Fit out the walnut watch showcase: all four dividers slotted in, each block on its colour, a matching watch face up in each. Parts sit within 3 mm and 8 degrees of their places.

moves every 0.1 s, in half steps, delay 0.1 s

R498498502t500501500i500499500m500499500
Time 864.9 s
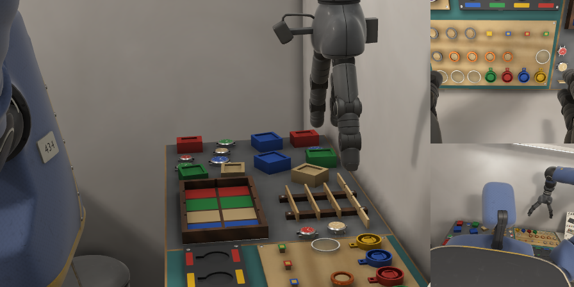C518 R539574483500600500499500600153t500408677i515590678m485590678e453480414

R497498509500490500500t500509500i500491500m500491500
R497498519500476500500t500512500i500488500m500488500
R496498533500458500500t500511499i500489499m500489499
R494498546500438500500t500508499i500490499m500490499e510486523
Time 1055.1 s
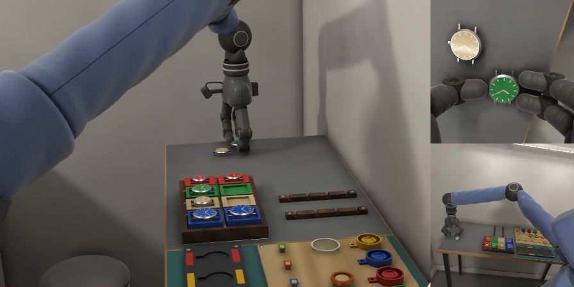C518 R508636655500600500481500598034t500472658i515528659m485528659e500523547

R498496498t500503500i500497500m500497500
hold
Rt500503499
Rt500504499i500496499m500496499
R498498500
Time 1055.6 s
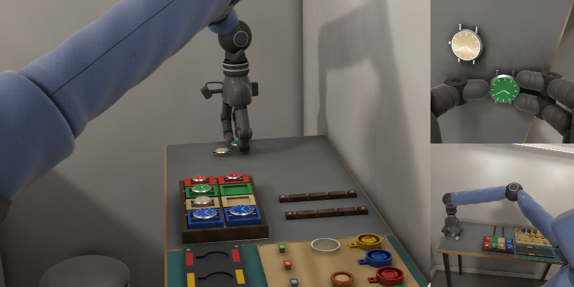C518 R508636655500600500481500598030t500474658i515526660m485526660e500522547

R498494500
R498474500
R497448496
R495426472t500505498
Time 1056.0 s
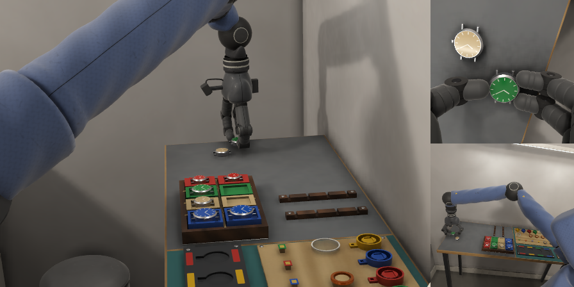C518 R508632655501600500482500598029t500474658i515525660m485525659e500521547

R496420442500502500500e519444446
R498440409500504500500e544448417
R496468385500504502500e564464400
R496490373498506502500e569476393
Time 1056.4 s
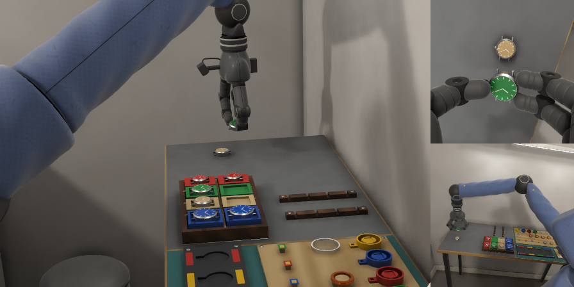C518 R507619640501600501483499599028t500475658i515525659m485525659e505510534

R494496371e565484395
R494498373498504500500e559488396
R494498373498506500500e553492395
R494498371496506503500e547496394
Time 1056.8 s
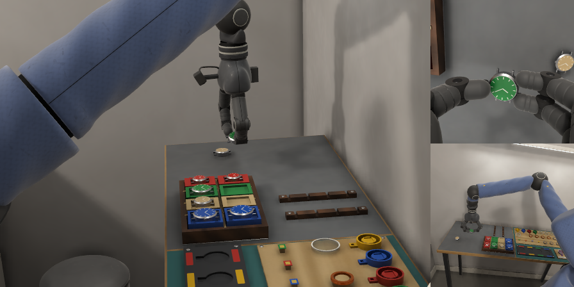C518 R507618612501600501487499599028t500475658i515525659m485525659e519504509

R494498371496506503500e542498393
R494500371e538500392
R493502375498504500500e534504393
R492508386498506500500e528508404
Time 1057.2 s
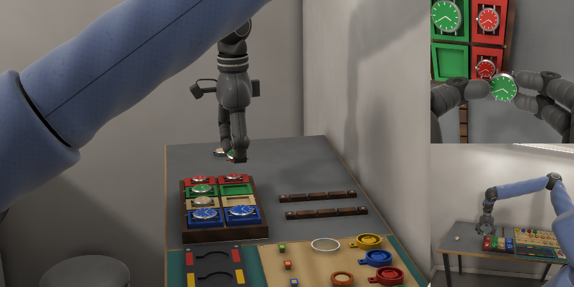C518 R506618584501600501490499600028t500475658i515525659m485525659e528503484

R495516403e525514421
R496528442496502503500e519520458
R497532480
R498522498
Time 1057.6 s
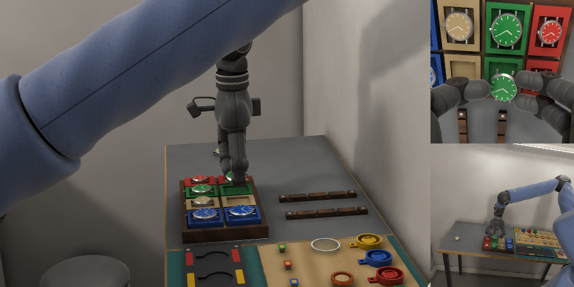C518 R505623567500600501493499600028t500475658i515525659m485525659e533505467

hold
hold
hold
R498502498496502499500
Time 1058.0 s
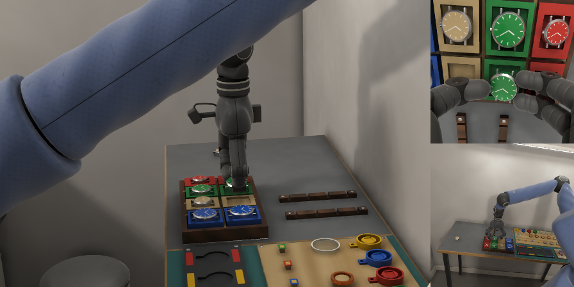C518 R505625567500600500493500600028t500475658i515525659m485525659e534506467

R498506498492502499500
R498506500
R498504500t500503499
Rt500501500i500499500m500499500
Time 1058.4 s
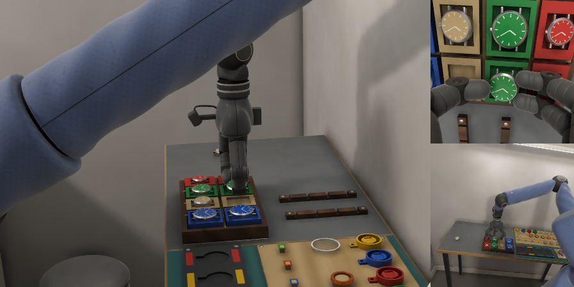C518 R505626567500600496494504600028t500475658i515525659m485525659e534506470

Rt500499500i500501500m500501500
Rt500497500i500503500m500503500
Rt500496500i500504500m500504500
Rt500497500i500502500
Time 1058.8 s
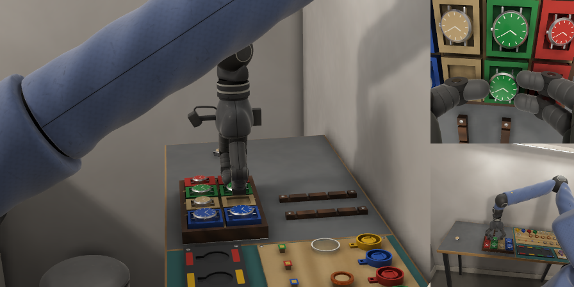C518 R505627567500600496494504600031t500473658i515526660m485526659e534507470

Rt500498500i500501500
Ri500501500
hold
Rm500500501
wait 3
Rt500502500i500499500m500499500
Rt500503501i500497501m500496500
Rt500501500i500499500m500499500
Rt500501499i500499499m500499499
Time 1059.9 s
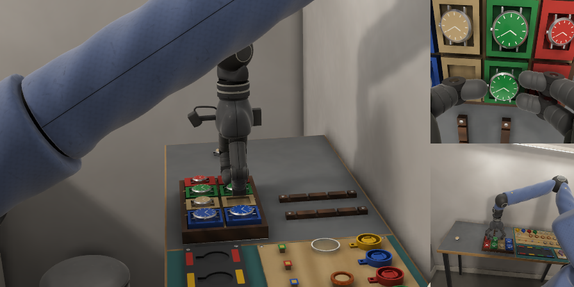C518 R505627567500600496494504600034t500472658i515528660m485527660e534507470

Rt500499500i500499500m500499500
Rt500501500i500498500m500498500
Rm500498500
Rt500502500i500498500m500498500
Rt500501500i500499500m500499500
hold
Rt500501500i500499500m500498500
hold
Rm500498499
Rt500502499
Ri500498499
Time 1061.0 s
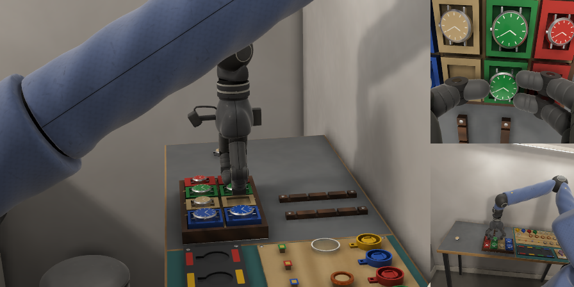C518 R505626567500600496494503600029t500474659i515525660m485525660e534507470

hold
Rt500501500
R496498501
hold
R494498501
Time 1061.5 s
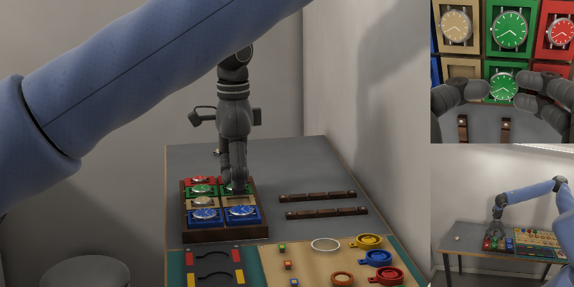C518 R505626567500600496494504600028t500474658i515525660m485525660e534507470

Rt500501500i500499500m500499500
Rt500500499i500501500m500501500
Rt500498500i500502500m500502500
Rt500497500i500503500m500503500
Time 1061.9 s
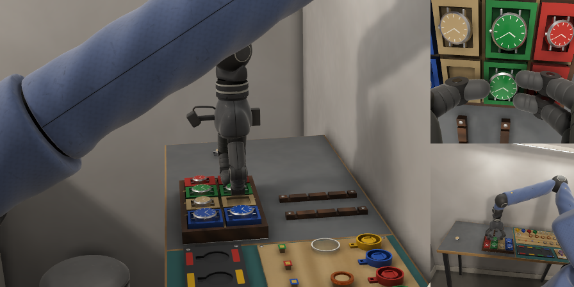C518 R504627567500600496494504600028t500474658i515525660m485525660e534507471

Rt500496500i500503500m500504500
Rt500497500i500503500
hold
hold
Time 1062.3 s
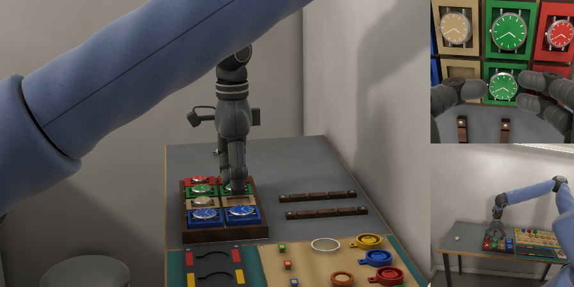C518 R504627567500600496494504600036t500470658i515528660m485529660e534507471

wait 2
R497478505
R496460515
R493464554e483482540
R490478593502500498500e476490581
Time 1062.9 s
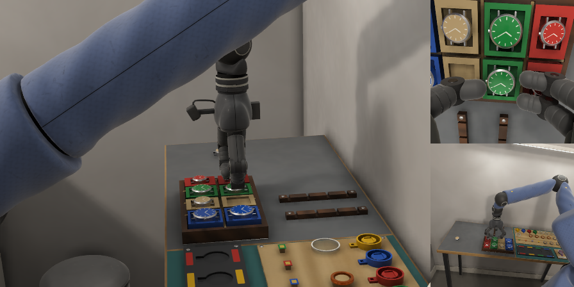C518 R504622568500600497494503600037t500470658i515529660m485529660e533505471

R486490616e473500600
R486496620502498500500e471506602
R488496620e469510601
R486496618504498499500e467514599
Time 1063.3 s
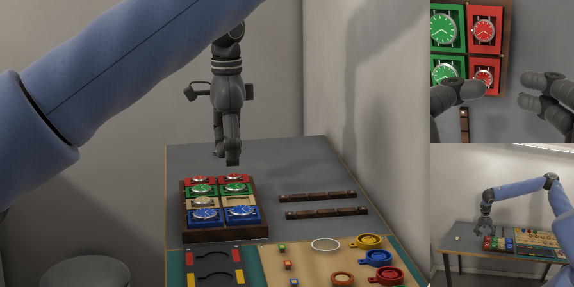C518 R502620592500600497493503600037t500470658i515529660m485529660e526503492

R486498620e461516600
R486498620e456518599
R486504620504498499500e454524599
R488512616e452530596
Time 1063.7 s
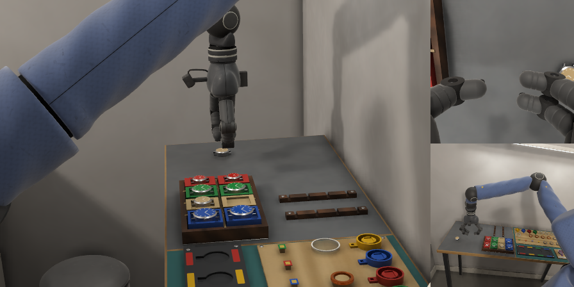C518 R500620618500600498493502600037t500470658i515529660m485529660e516505514

R489526599e460536584
R491540577504500497500e471542568
R496540545e489538541
R497536519e501530520
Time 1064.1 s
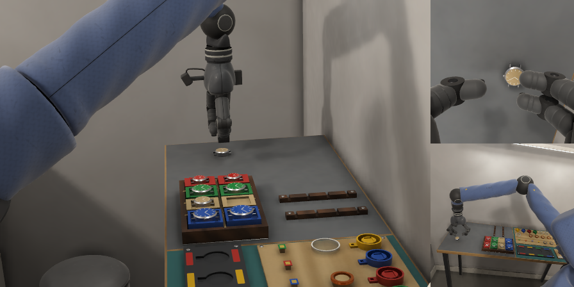C518 R498625640500600499492501600037t500470658i515529660m485529660e507512533

R499518504
R498504500502500500500
hold
hold
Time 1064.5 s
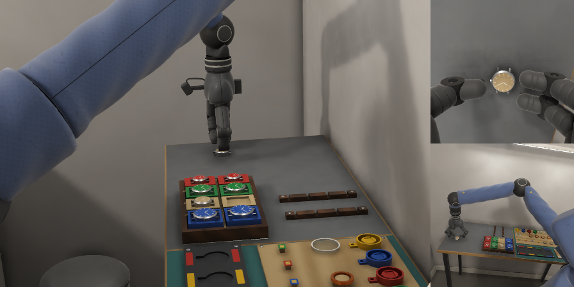C518 R498630642500600500492500600037t500470658i515529660m485529660e507515536

R498510498
R498522498
R498522500
R498516500t500504500i500496500m500496500
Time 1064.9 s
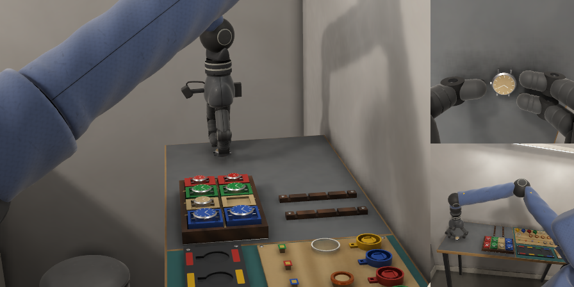C518 R498633642500600500492500600037t500470658i515529660m485529660e508517536

R498508500t500503500i500499500m500499500
R498504500t500503500i500497500m500497500
Rt500501500i500499500m500499500
Rt500502499i500498499m500498499
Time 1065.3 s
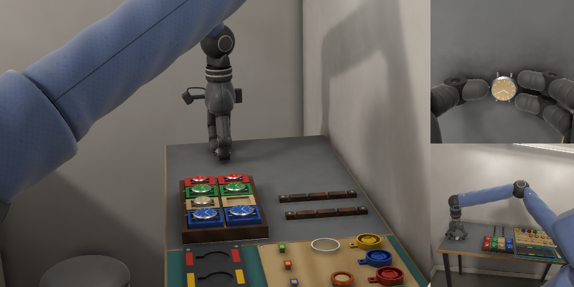C518 R498636642500600500492500600031t500473658i515527660m485527660e509519536

Rt500504498i500497499m500497499
Rm500497499
R498496498t500503499i500497499
Rm500497500
R498496500t500503500
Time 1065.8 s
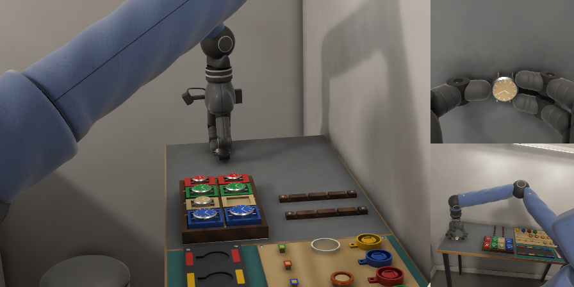C518 R498636642500600500492500600026t500476657i515524659m485524659e509519536

Ri500497500
Rt500503499m500497499
Rt500503499
R498484500t500504499i500497499
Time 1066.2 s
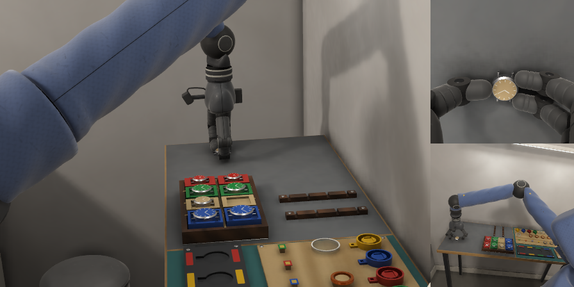C518 R498636642500600500492500600025t500477658i515523659m485523659e509519536

R498460500m500497499
R499434484i500496499e493464481
R501418457m500496499e504448455
R505428424e526452428
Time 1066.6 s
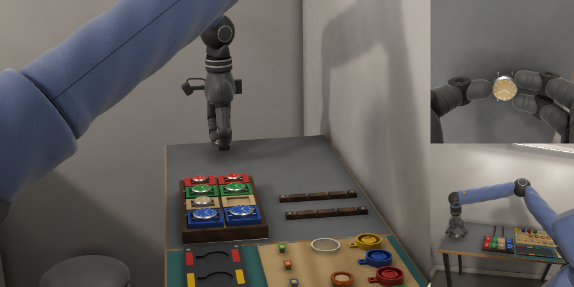C518 R498628641500600500492500600024t500477658i515523659m485523659e508514534

R508458393e547466409
R509484377e559482396
R510494372e558488392
R508498371e552492391
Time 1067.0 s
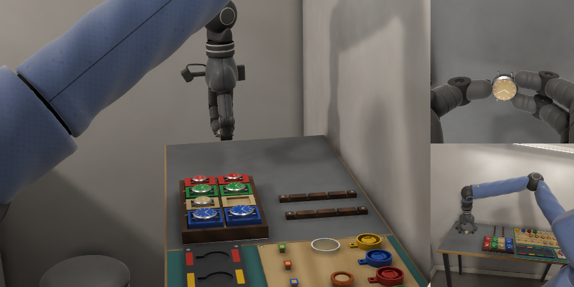C518 R500618620501600501492499600024t500477658i515523660m485523659e517505513

R508500371e548496390
R510500370e542498389
R510500370496502501500e537500388
R510500370e535504384
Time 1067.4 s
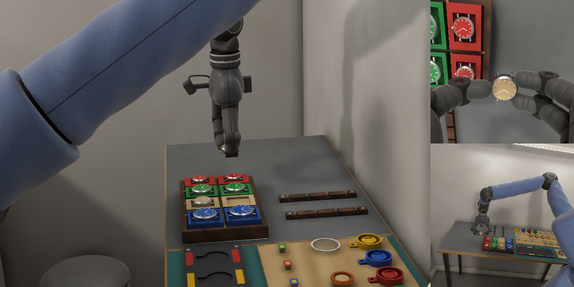C518 R503618592501600501492499600023t500477658i515523660m485523659e527503488

R510500370e528504381
R509506377e525512386
R507512391498502500500e521518399
R505522422e518522430
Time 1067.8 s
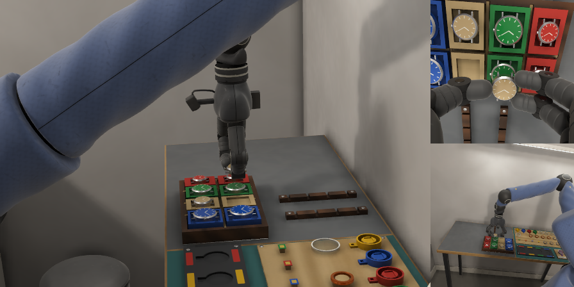C518 R505618564501600501493499600023t500477658i515523660m485522659e533503462

R500532464e516522473
R498530490
hold
hold
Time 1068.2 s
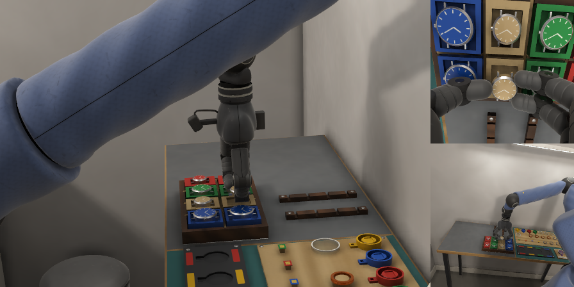C518 R506625553500600501493499600023t500477658i515523660m485522659e536507453

hold
hold
R498502502494502501500
R496506503490504500500
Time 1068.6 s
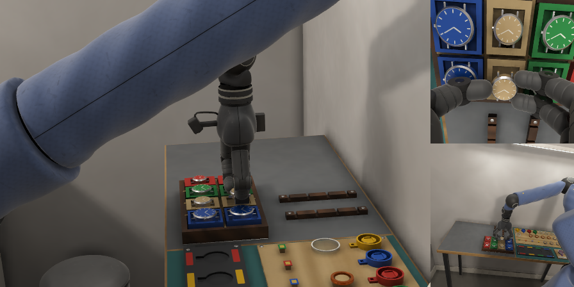C518 R506625553500600500494500600023t500477658i515523660m485522659e536507453

R496506501492504499500
R498502500i500498499m500498499
R498500498t500501500i500499500m500499500
Rt500499500i500501500m500501500
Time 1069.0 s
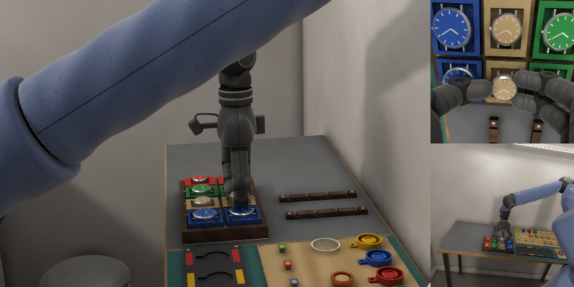C518 R506626553500600495496505600024t500477658i515523660m485523659e536507458

Rt500498500i500502500m500502500
Rt500497500i500503500m500502500
Rm500502500
Rt500498500
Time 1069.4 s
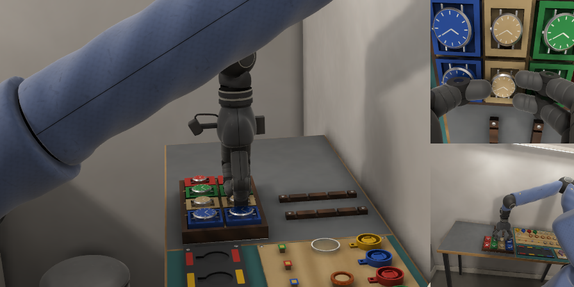C518 R506626553500600495496505600027t500475658i515524659m485524660e536507458

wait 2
Rt500499500i500501500
hold
Rt500498501
Ri500501500
R498496500t500499501
R498484500
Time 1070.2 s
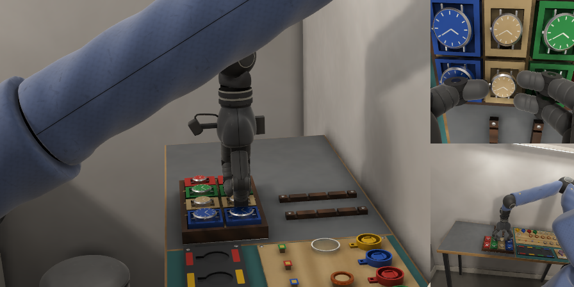C518 R506626553500600495496505600030t500473658i515526659m485525660e536507458

R498466500t500495500i500504500m500504500
R496440503t500490503i500512507m500513506e483470487
R493418507t500488509i500515512m500515511e475458484
R490404514502498500500t500489510e473458484
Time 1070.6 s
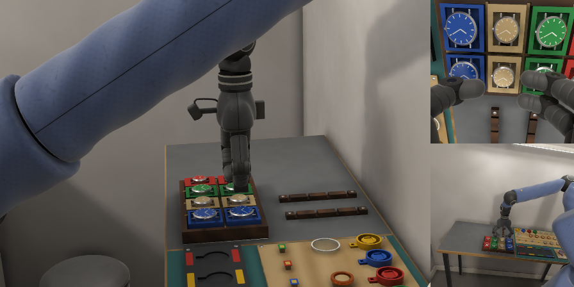C518 R506617553500600495496505600045t500466660i515534664m485533663e533503456

R487404519504498499500t500494507m500506506e471456485
R487414520504498499500t500497503e458440489
R487430520504498501500t500497502e456442491
R489448516504498501500t500499500e466458494
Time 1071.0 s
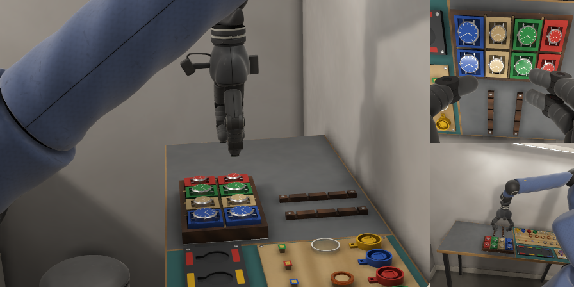C518 R504598557500600499494502600063t500457670i515542671m485542672e525491453

R493468509502498500500t500501499e479474496
R497484505t500501499e491488497
Re500500498
hold
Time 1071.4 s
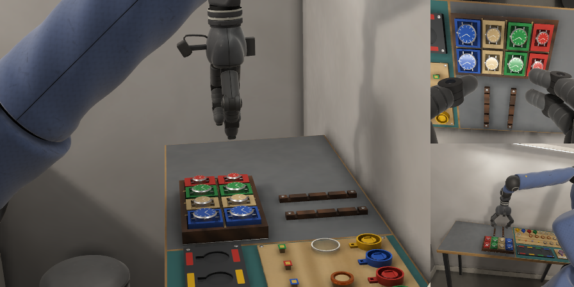C518 R503592559500600500493500600063t500457670i515542671m485542672e520484453

hold
hold
hold
hold
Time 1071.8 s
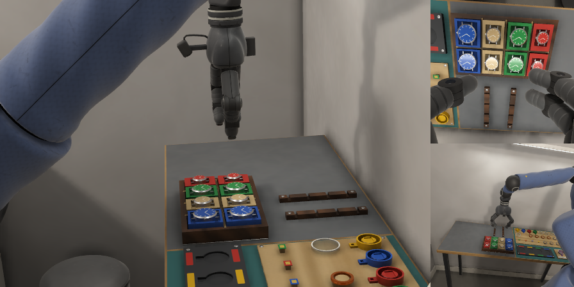C518 R503592559500600500493500600063t500457670i515542671m485542672e519484452

hold
hold
hold
hold
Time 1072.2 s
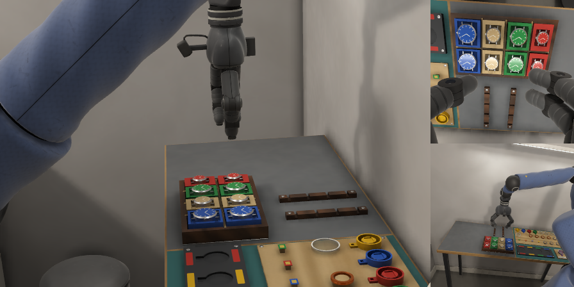C518 R503592559500600500493500600063t500457670i515542671m485542672e519484452

done
